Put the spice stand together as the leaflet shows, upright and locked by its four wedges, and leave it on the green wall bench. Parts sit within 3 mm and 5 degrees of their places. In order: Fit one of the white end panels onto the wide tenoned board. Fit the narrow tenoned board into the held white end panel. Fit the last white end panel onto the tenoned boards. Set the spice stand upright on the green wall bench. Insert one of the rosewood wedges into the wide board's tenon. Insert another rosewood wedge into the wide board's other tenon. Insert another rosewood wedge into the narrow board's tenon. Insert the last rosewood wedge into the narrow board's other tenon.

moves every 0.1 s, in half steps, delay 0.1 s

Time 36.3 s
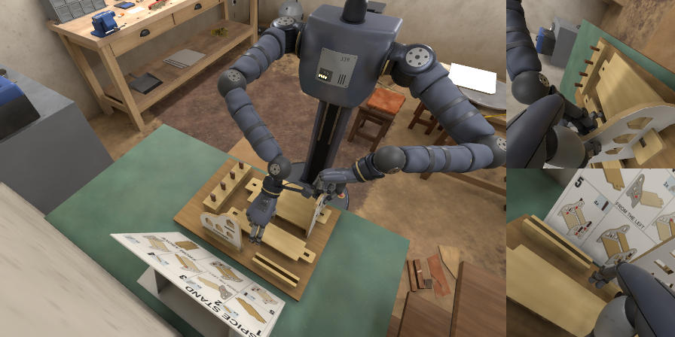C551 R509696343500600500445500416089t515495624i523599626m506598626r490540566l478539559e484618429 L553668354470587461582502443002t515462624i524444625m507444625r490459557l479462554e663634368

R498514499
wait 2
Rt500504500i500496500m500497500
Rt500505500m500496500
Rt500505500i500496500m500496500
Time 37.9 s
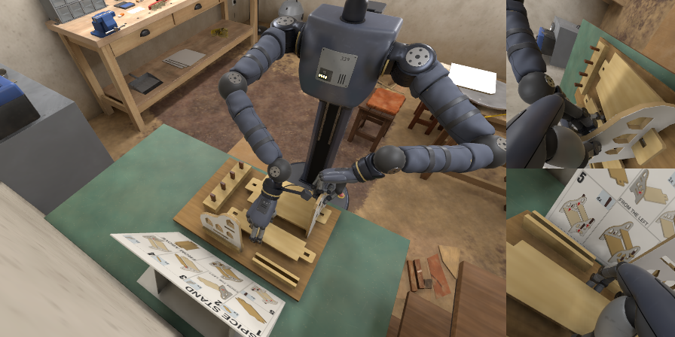C551 R509698343500600499445499416066t515506624i524588626m506588625r490540566l479539559e485620429 L553668354470587461582502443002t515462624i524444625m507444625r490459557l479462554e663634368

Rm499479496r500500497l501500497
Rt503544489i498476497m499476495r500500497
Rl500500498
Rr499500497l500500498
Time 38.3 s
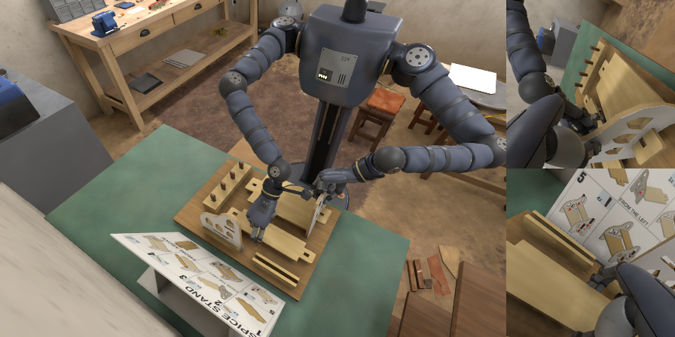C551 R509698343500600499445499416064t515509624i524587625m506587625r491540562l479539555e485620429 L553668354470587461582502443002t515462624i524444625m507444625r490459557l479462554e663634368

Rl502498501
hold
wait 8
R500486500
R499468502
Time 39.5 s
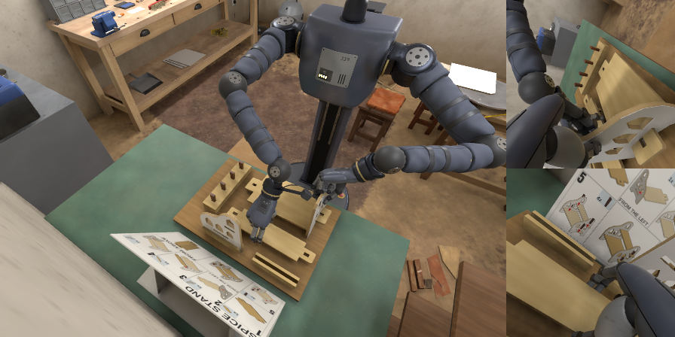C551 R509698343500600499445499416064t515508625i524587625m506587625r490540559l480537555e485620429 L553668354470587461582502443002t515462624i524444625m507444625r490459557l479462554e663634368

R492444508502500501500
R486430518505500504500
R473426534507500509500e467438521
R463432552510500513500e464434530
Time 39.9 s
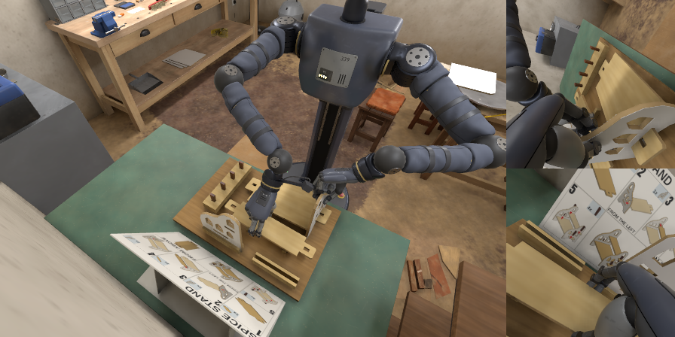C551 R507686345498600501445500416064t515508625i524587625m506587625r490540559l480537555e481613431 L553668354470587461582502443002t515462624i524444625m507444625r490459557l479462554e663634368

R460434564511502515500e464436535
R469434569512502518500e471438533
R490432570512502518500e486436524
R515434569515502517500e498440514
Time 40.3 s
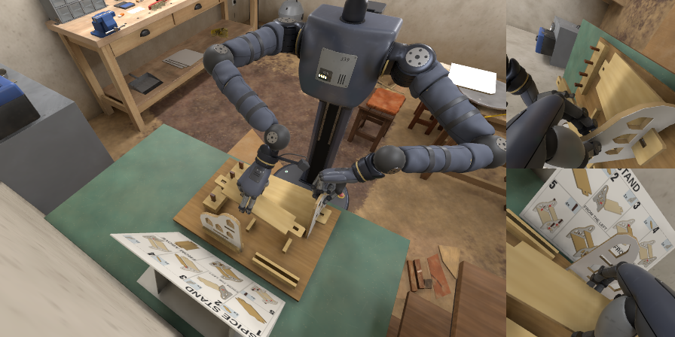C551 R500671358487599508445499417064t515508625i524587625m506587625r490540559l480537555e474600438 L553668354471587461582502443002t515462624i524444625m507444625r490459557l479462554e663634368

R533442566513502516500e512446503 L500506500
R540450556511502515500
R539472531509502510500
R533494505
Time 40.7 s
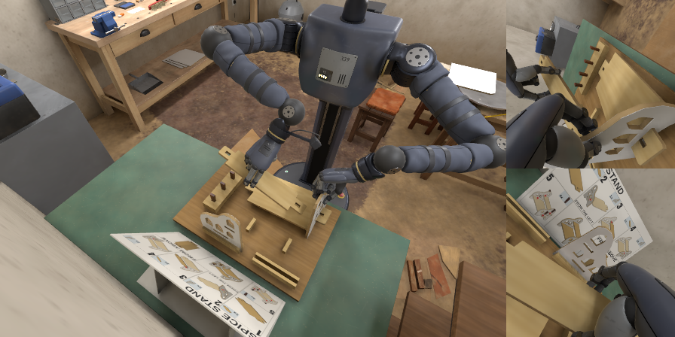C551 R505658372475596516444499417064t515508625i524587625m506587625r490540559l480537555e475589439 L553668354470587461582502443002t515462624i524444625m507444625r490459557l479462554e663634368

R519504495
R506504496502500501500
hold
hold
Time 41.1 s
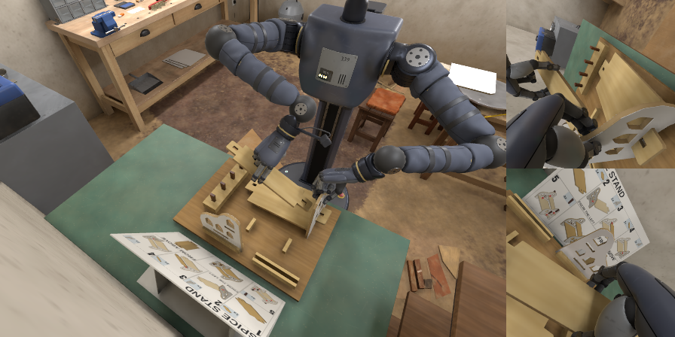C551 R509657373473595518443500418064t515508625i524587625m506587625r490540559l480537555e478588437 L553668354470587461582502443002t515462624i524444625m507444625r490459557l479462554e663634368

R507504494497500497500
R515508489495498496500
R515506489497498497500
R510504491
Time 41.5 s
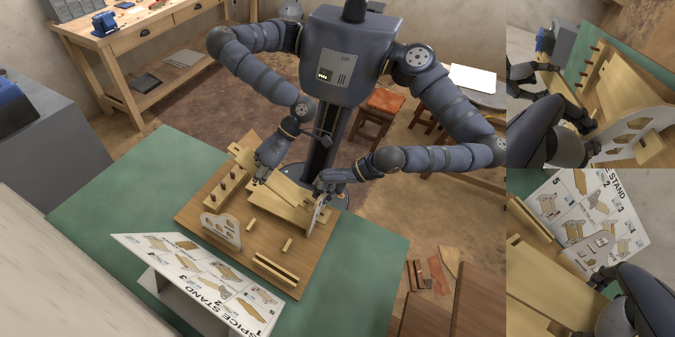C551 R511657372475595517444499417064t515508625i524587625m506587625r490540559l480537555e479589436 L553668354471587461582502443002t515462624i524444625m507444625r490459557l479462554e663634368

R504500495
R501498498
R497502501497500497500
R495510502494500493500
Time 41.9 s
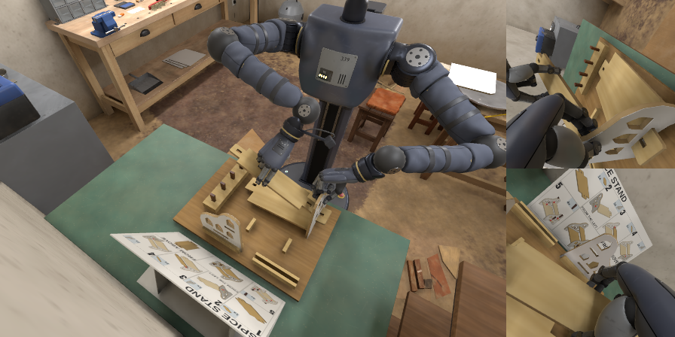C551 R513657371475595516444499417064t515508625i524587625m506587625r490540559l480537555e480589435 L553668354470587461582502443002t515462624i524444625m507444625r490459557l479462554e663634368

R495520502494500489500
R494524504493500486500
R492526503490500487500e477510519
R495526502490500487500
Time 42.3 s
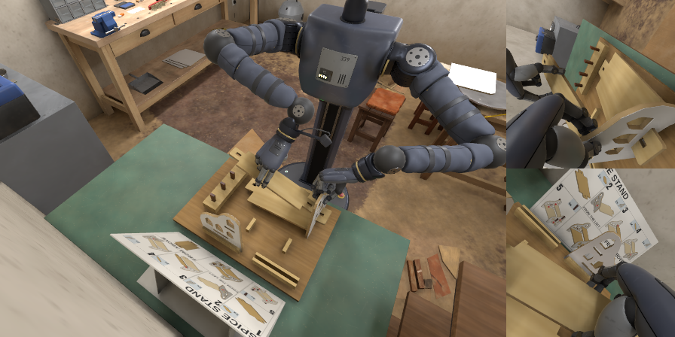C551 R512660371482598512444500417064t515508625i524587625m506587625r490540559l480537555e476592438 L553668354470587461582502443002t515462624i524444625m507444625r490459557l479462554e663634368

R497528503491500485500
R497528501491500485500
R498526499490500487500
R501526498490500487500
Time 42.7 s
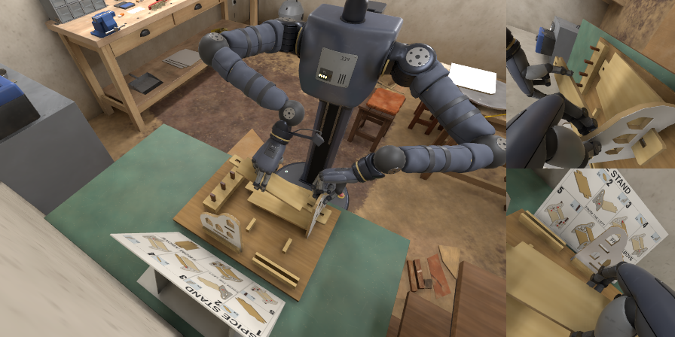C551 R512666371492600505444499417064t515508625i524587625m506587625r490540559l480537555e471596441 L553668354470587461582502443002t515462624i524444625m507444625r490459557l479462554e663634368

R503524499492500488500
R503520499494500489500
R501512498496500494500
hold
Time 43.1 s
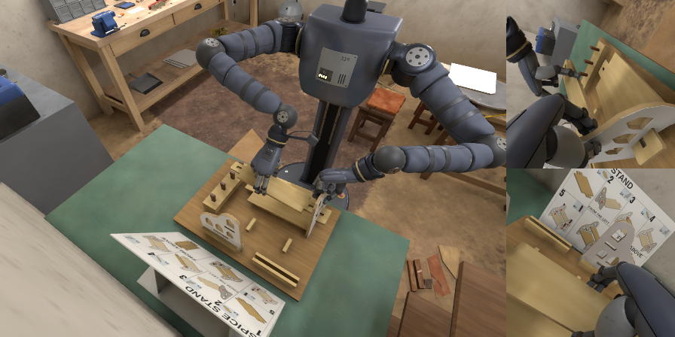C551 R513670371501600499444500417064t515508625i523587625m506587625r490540559l480537555e468601444 L553668354471587461582502443002t515462624i524444625m507444625r490459557l479462554e663634368

hold
R507502494 L500508500
R515502489 L501508498502500501500
R521504485e516492483
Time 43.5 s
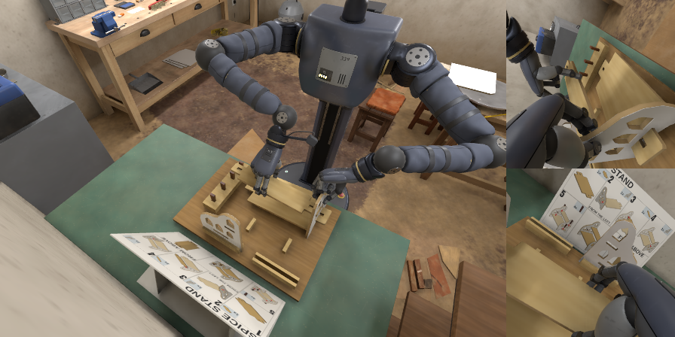C551 R513671370501600498444499417064t515508625i523587625m506587625r490540559l480537555e468601444 L553668354470587461582502443002t515462624i524444625m507444625r490459557l479462554e663634368

R522504483499500497500 L503510497502500501500
R520502484 L503510497501500503500
R517502485
R513502490502500501500 L503510497502500501500
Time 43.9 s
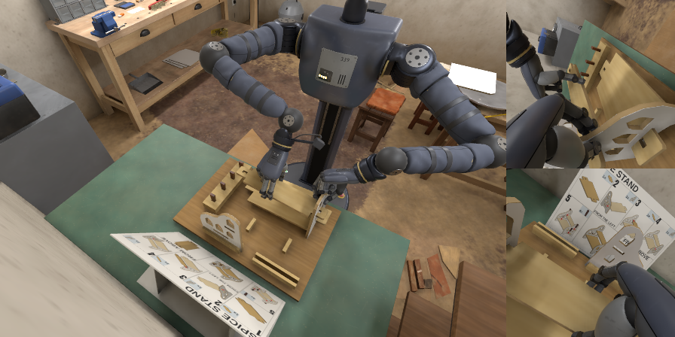C551 R518671367502600498443500418064t515508625i523587625m506587625r490540559l480537555e472601440 L554668353469587462582505443002t515462624i524445625m507444625r490459557l479462554e664634368

R512498492502500501500 L504510495505502504500l500500501
R515494491501500503500 L509510493506502507500
R520492489502500505500 L513510490509500510500
R523492486504498506500 L518512488510500513500
